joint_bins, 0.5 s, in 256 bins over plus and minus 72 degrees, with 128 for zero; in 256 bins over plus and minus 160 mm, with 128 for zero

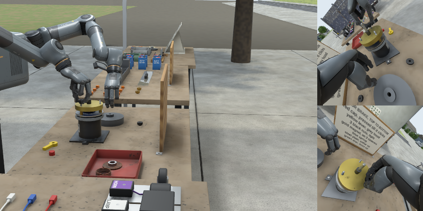R joints 118 62 -114 127 63 -52 95, 548 -42 174, 1 2 -100, 99 11 1, 16, tips 18 28 124, 25 60 126, 6 60 124, -14 43 56. L joints 94 81 -99 116 113 -35 -21, 554 163 110, 0 0 -100, -47 89 0, 33, tips 17 -22 123, 26 -72 124, 6 -71 125, -13 -40 67. Torso joints 543. Base. Camera 1490 -1343 591, -40 87 -27, 91 42 1

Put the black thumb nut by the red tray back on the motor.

125 127 127 128 124 128 130 1 127 128 128 128 128 128 128 128 128 128 128 128 128 128 128 128 128 128 128 88 128 128 128 128 128 128 128 128 128 128 128 128 128 128 128 128
